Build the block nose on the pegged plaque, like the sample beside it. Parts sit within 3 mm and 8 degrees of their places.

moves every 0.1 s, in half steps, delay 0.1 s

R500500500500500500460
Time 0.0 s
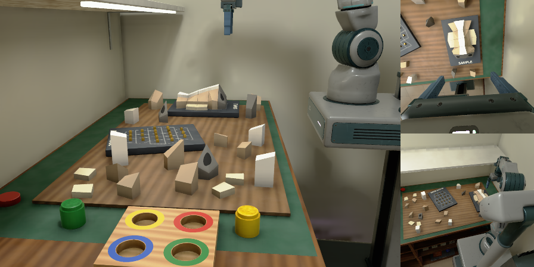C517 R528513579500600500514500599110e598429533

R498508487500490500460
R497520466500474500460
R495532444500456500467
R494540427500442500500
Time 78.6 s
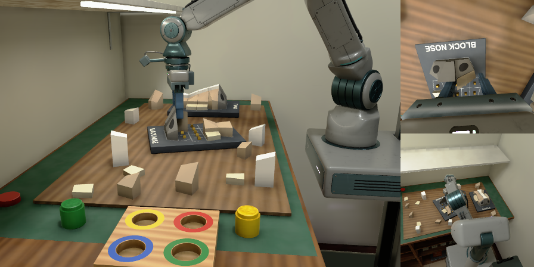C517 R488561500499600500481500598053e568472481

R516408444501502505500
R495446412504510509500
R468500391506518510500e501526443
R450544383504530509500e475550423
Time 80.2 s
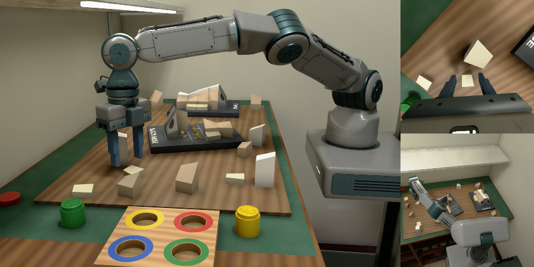C517 R464574434499600499564501577053e549510456

hold
R500514500
R499528497501500498500
R499530497
R500522500
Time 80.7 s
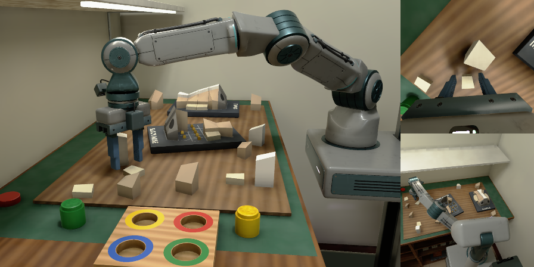C517 R464578434500600500564500577053e548512456

R502512501
hold
hold
R499498502
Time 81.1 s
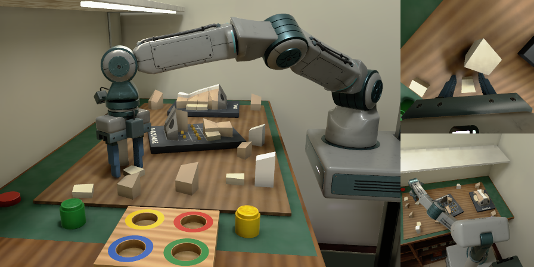C517 R464580434500600500564500577053e549513455

R499498502500500500460
R500500500500500500460
R500500500500500500460
hold
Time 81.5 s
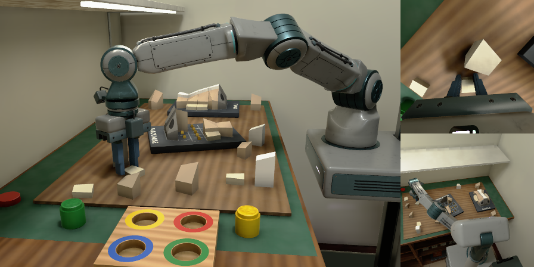C517 R464580434500600500564500577027e548513455

R500498500
R500490500
R504478505500498500500
R524472523500486500500e530460492
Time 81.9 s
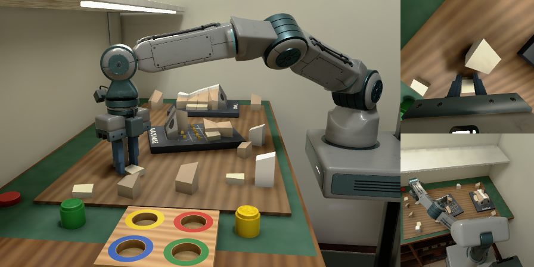C517 R464578434500600500564500577027e549512456

R547470543500472500500
R568470562500460500500
R580472578500452500500
R587476589501446498500
